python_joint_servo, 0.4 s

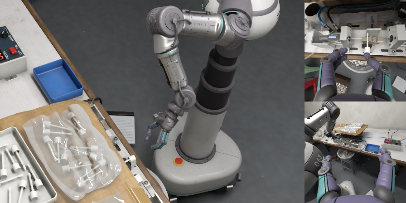R joints 150 89 53 143 -39 -33 60, 237 -102 1138, 29 92 -26, 95 -31 -2, 83, tips 0 -50 96, 8 49 97, -8 49 97. L joints 115 24 -57 127 -30 56 128, 176 499 891, 37 56 -74, 69 -70 -18, 30, tips 0 21 96, 8 -20 97, -8 -20 97. Torso joints 327. Camera 131 1384 2107, 5 -65 -76, -97 -21 12
right.servo_j([2.623, 1.547, 0.929, 2.490, -0.688, -0.569, 1.046])
right.gripper.move(0.083)
right.move_thumb(0.000, -0.050, 0.096)
right.move_index(0.008, 0.049, 0.097)
right.move_middle(-0.008, 0.049, 0.097)
left.servo_j([2.013, 0.410, -0.987, 2.208, -0.530, 0.970, 2.237])
left.gripper.move(0.030)
left.move_thumb(0.000, 0.021, 0.096)
left.move_index(0.008, -0.020, 0.097)
left.move_middle(-0.008, -0.020, 0.097)
torso.move(0.327)

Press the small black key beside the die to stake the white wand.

right.servo_j([2.621, 1.550, 0.926, 2.493, -0.692, -0.567, 1.044])
left.servo_j([1.850, 0.457, -0.771, 1.941, -0.484, 0.760, 2.310])
torso.move(0.329)
